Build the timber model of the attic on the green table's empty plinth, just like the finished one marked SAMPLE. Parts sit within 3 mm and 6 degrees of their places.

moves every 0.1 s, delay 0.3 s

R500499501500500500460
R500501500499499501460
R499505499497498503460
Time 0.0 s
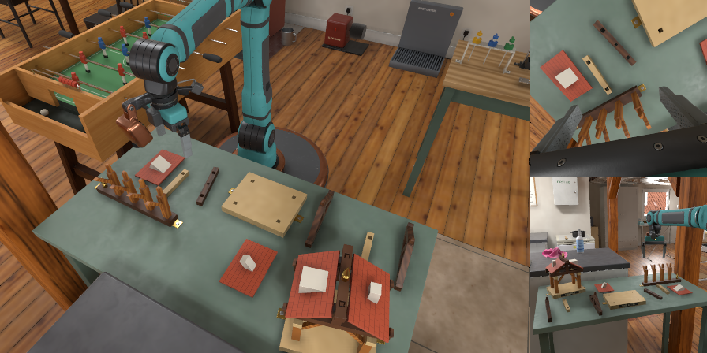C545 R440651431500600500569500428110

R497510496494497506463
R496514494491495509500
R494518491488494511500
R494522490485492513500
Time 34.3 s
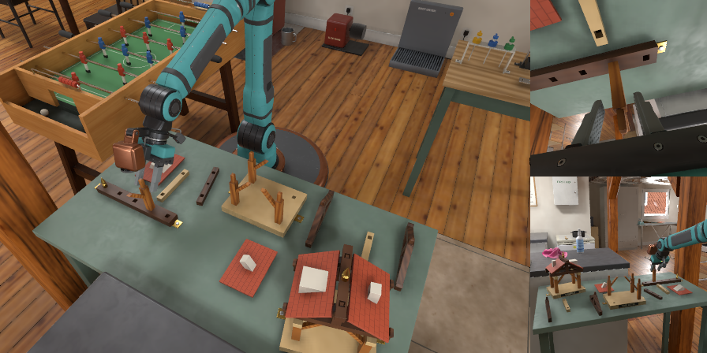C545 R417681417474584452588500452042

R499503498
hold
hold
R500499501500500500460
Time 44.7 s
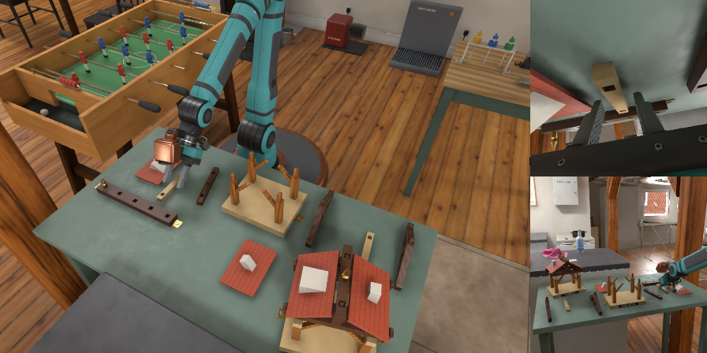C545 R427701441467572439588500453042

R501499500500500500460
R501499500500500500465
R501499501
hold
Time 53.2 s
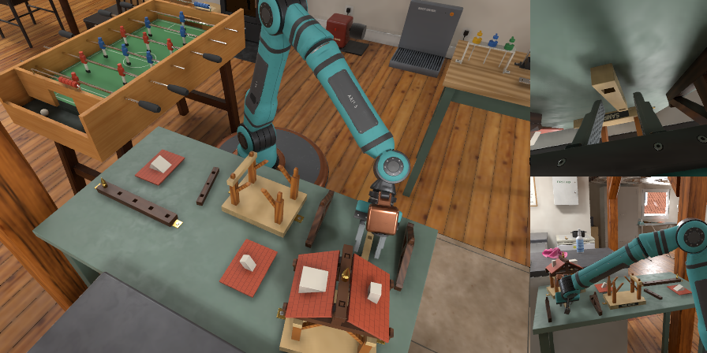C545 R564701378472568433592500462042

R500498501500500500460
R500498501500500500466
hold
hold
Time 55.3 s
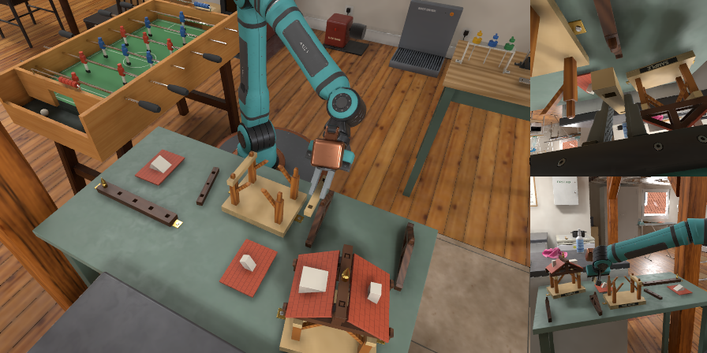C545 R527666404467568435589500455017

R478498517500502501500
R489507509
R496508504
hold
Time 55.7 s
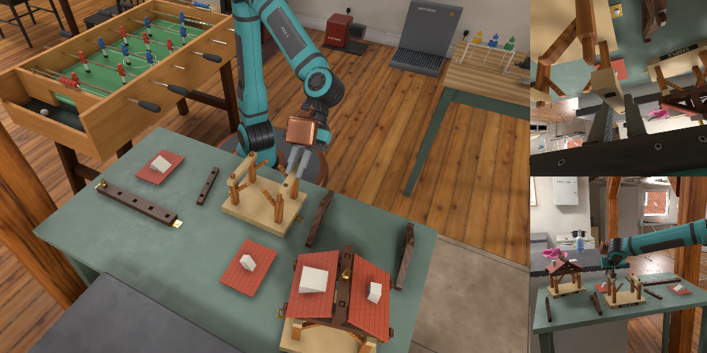C545 R515661412466568435588500453017

hold
hold
hold
R499504502
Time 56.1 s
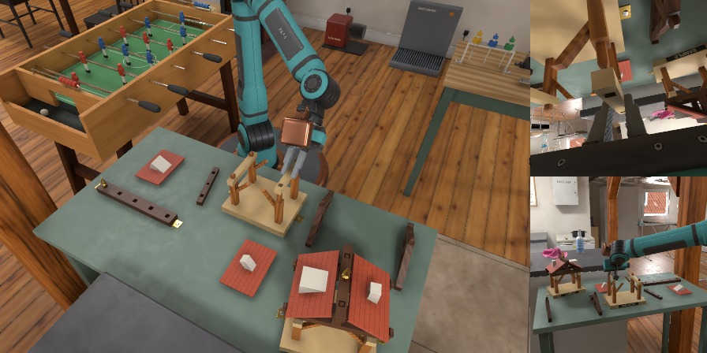C545 R513663413465568436588500452017

R499509502500500499500
R499514502
R500516501
R500517501
R500517501
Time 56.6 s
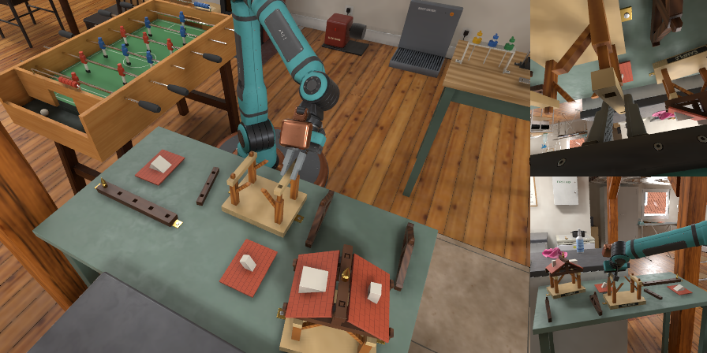C545 R513665413465568436588500452017

R500515501
R500512502
R500507502
hold
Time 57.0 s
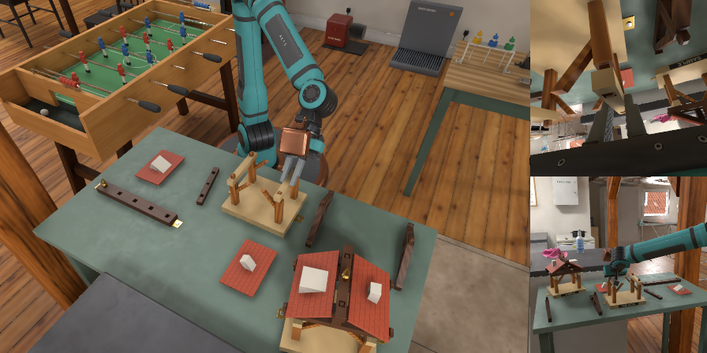C545 R513671413465568436588500452017

hold
hold
R500500501500500500517
hold
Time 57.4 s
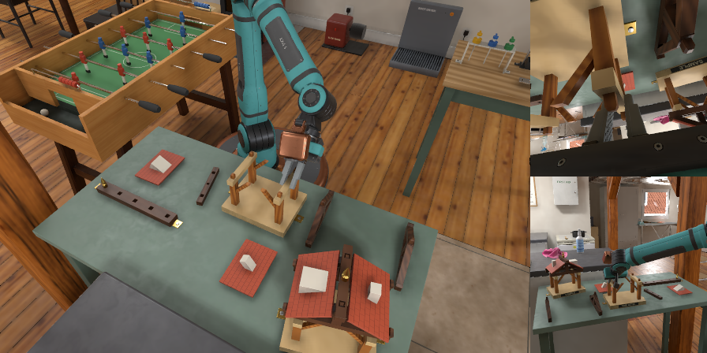C545 R513673414465568436588500452017

hold
R500499501
R500496501
R500490501
R500481501
R501472501
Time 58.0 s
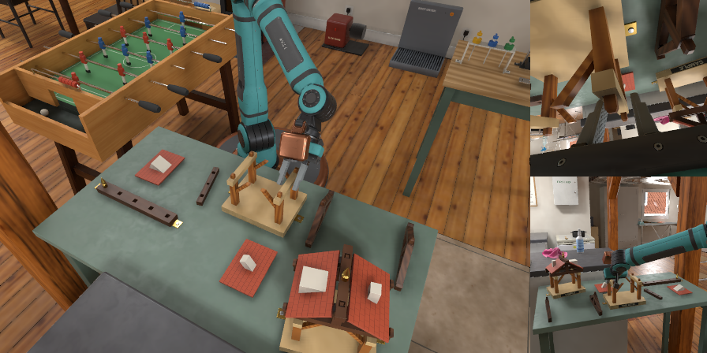C545 R513674414465568436588500452034

R505471502500499500506
R513477502
R524488502501498500500
R536501501
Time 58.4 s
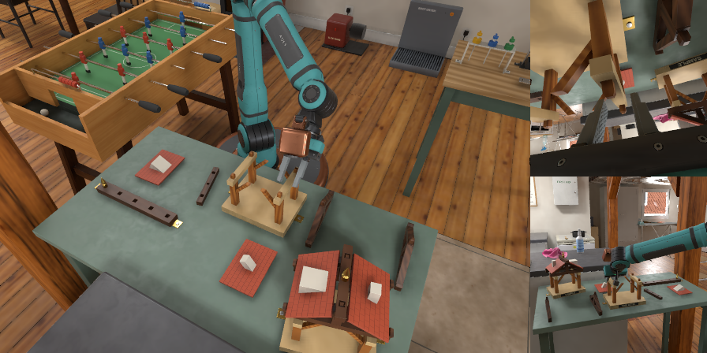C545 R513669413465568436588500452034

R546512501501498499500
R552519501501497499500
R550523500501497499500
R542524499501497499500
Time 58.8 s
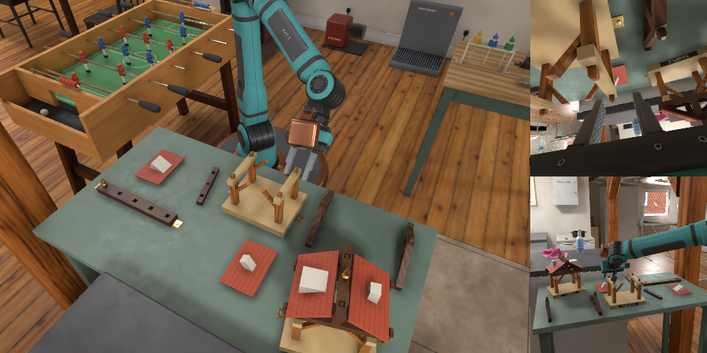C545 R519664414466569436589500454040

R529523497
R516518497
R506513497501499500500
hold
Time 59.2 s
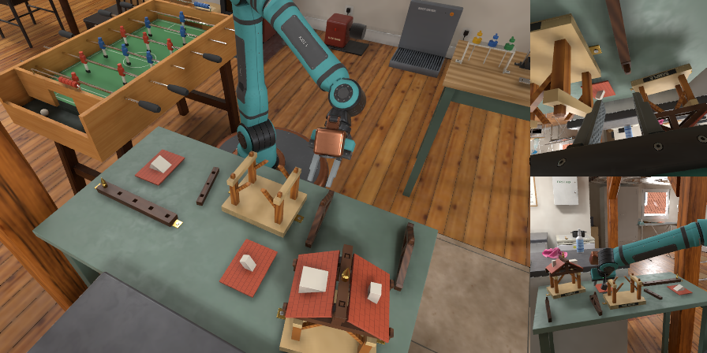C545 R535672413469570436590500456040

hold
hold
hold
R499505499
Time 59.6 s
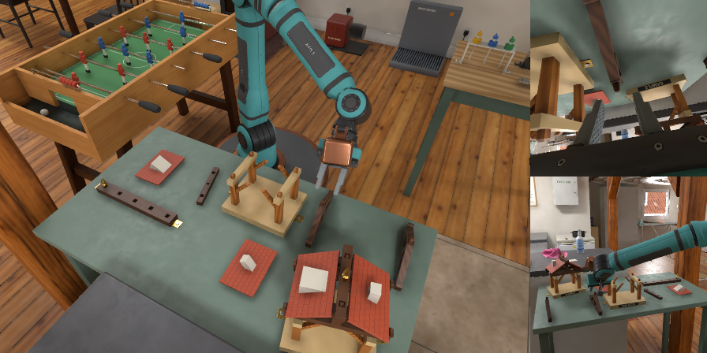C545 R539677412470571436590500457040

R498512497
R496522493
R494529490
R494531489
R495527491
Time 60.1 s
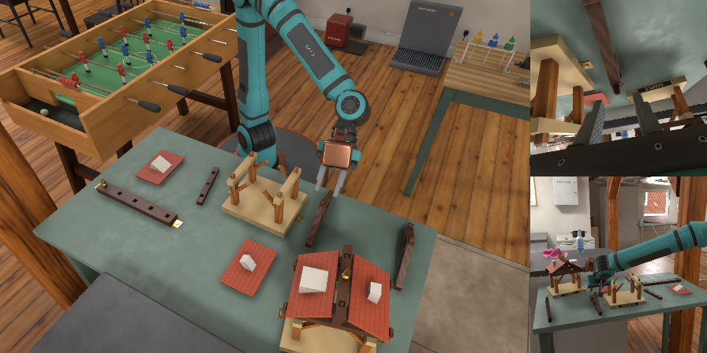C545 R539679411470571436591500458040

R496520494
R498513496
R499506498
hold
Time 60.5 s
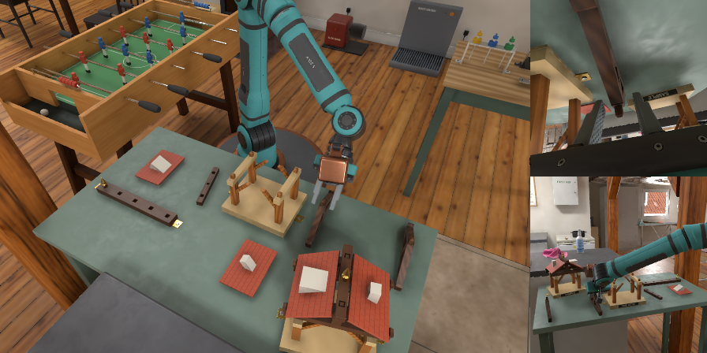C545 R537688408470571436591500457040

hold
R499499501500500499460
hold
hold
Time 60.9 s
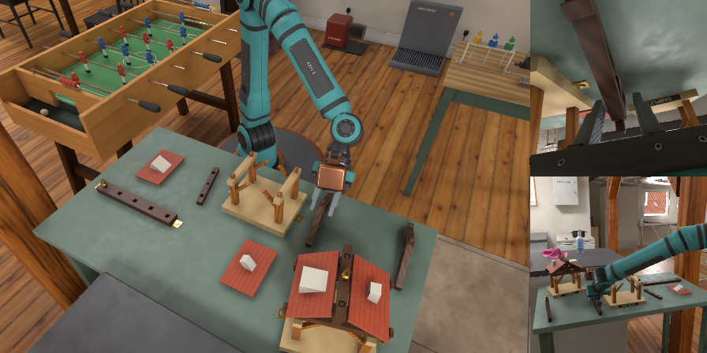C545 R537692406470571436591500458040

hold
hold
hold
R500491502
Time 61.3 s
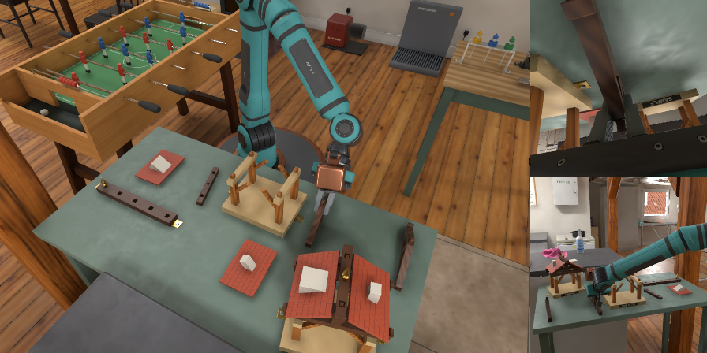C545 R537692406470571436591500458016

R501482501499499500500
R501471501499494500500
R501464501500488500500
R499458501500482500500
R499455501499478500500
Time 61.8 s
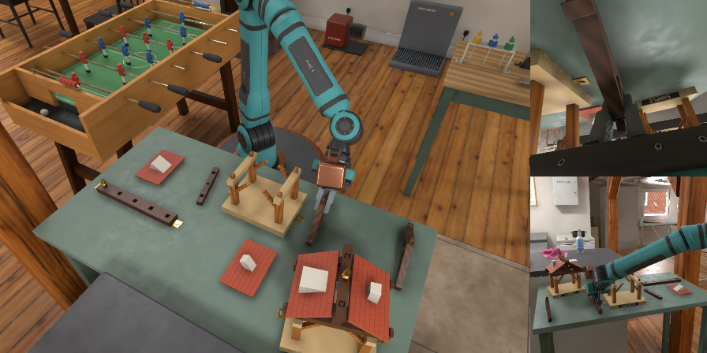C545 R537689406471571436591500458016

R497453501499476500500
R495453501499475500500
R492455501500475500500
R489456501500475500500
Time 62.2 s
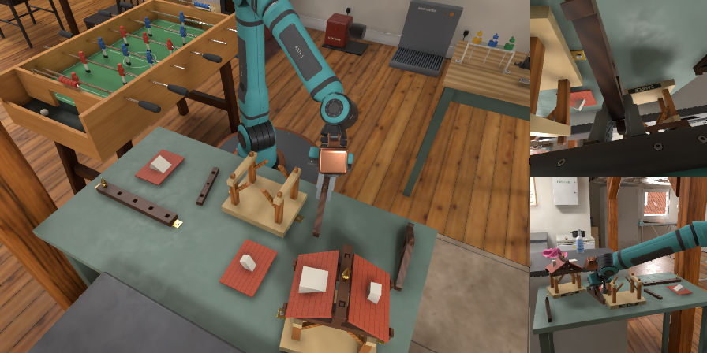C545 R537676406484571431597500477016

R485457502499475500500
R481459503499474500500
R477462504499474500500
R473466504499474500500
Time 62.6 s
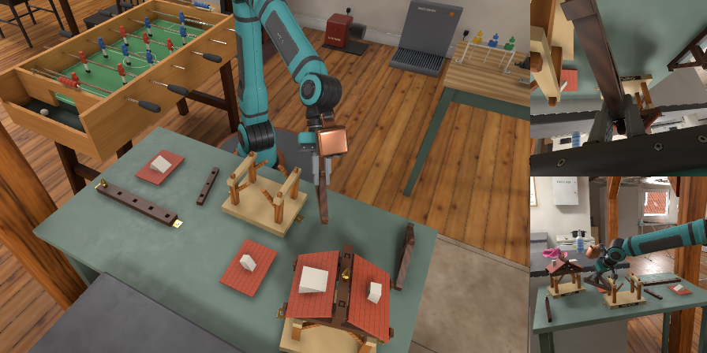C545 R534662406504572430600500505016

R469472504499475500500
R465477504499475500500
R463482505499474500500
R461486506499474500500
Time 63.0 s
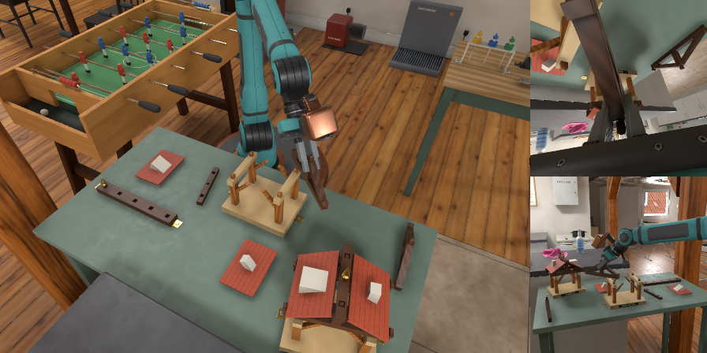C545 R526651407524571434594500534016

R460490506499474500500
R459495506500474500500
R460500506500475500500
R461506506500475500500
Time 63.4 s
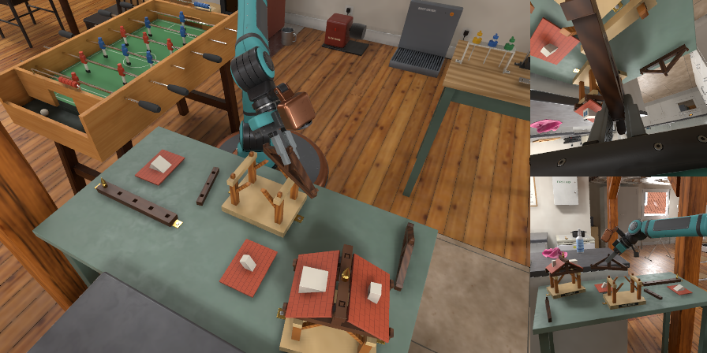C545 R513645408542571443581500559016

R468514506500477500500
R476521505500480500500
R486523504501487500500
R494521503501492500500
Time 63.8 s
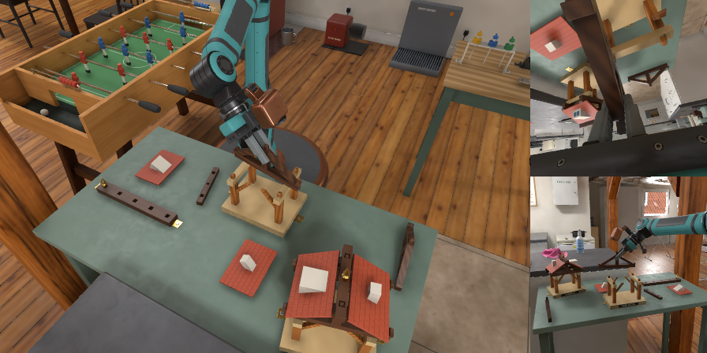C545 R500646410556570457561500579016

R498513503
R500506502500499501500
hold
hold
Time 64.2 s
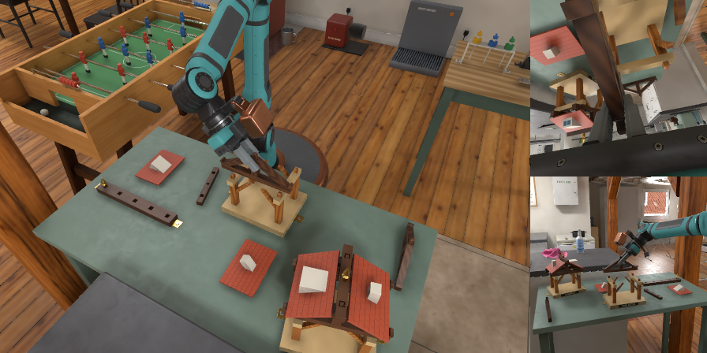C545 R495653411562570466548500588016

hold
R500504501
R500509502
R500513502501500500500
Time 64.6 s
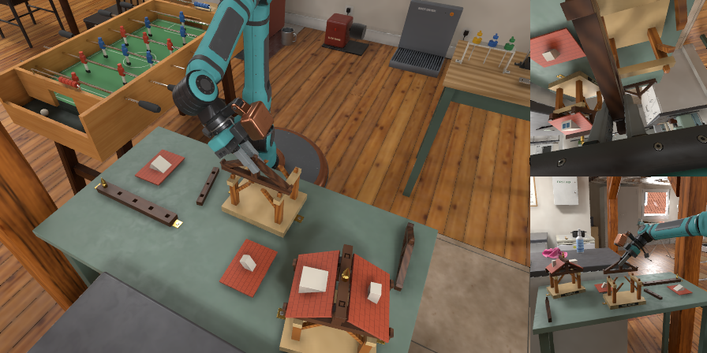C545 R495654411562571466548500588016

R500514502
R500512501
R500510501
hold
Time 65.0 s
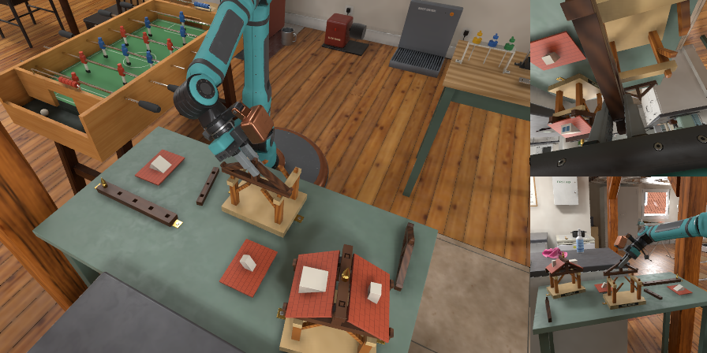C545 R495657411562571466548500588016

hold
hold
R500501501500500500516
hold
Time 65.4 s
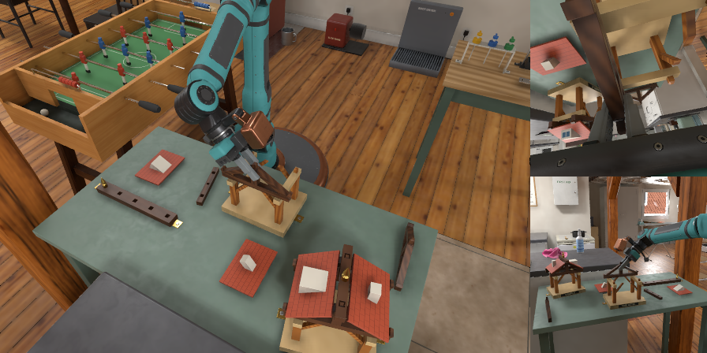C545 R495660411562571467548499588016

hold
hold
R500497502
R496493504
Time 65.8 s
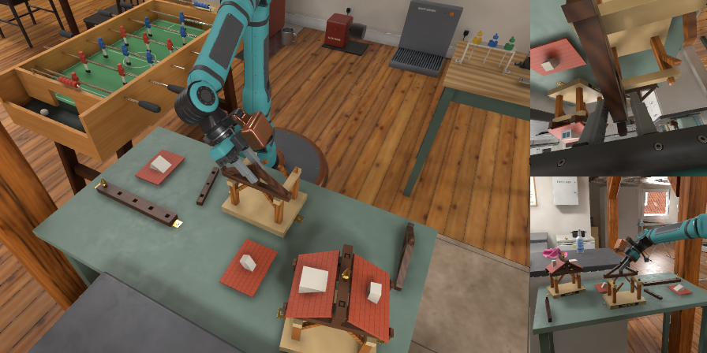C545 R495661411562571467548499588032

R490487507
R482477512
R476470515500500500508
R477466514500501500500
R485467511500502500500
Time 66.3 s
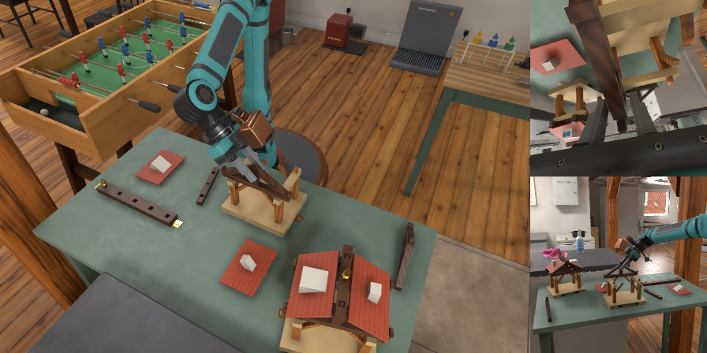C545 R494659412562571467548499588032

R503473503499506500500
R522481496499511500500
R541491489499516500500
R554500484500521500500
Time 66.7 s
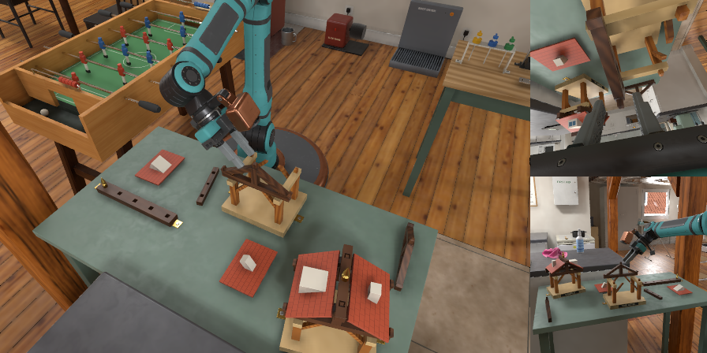C545 R487650416562571466549499587040

R561507481499523499500
R563511480499525499500
R563514480498525499500
R563516480498525499500
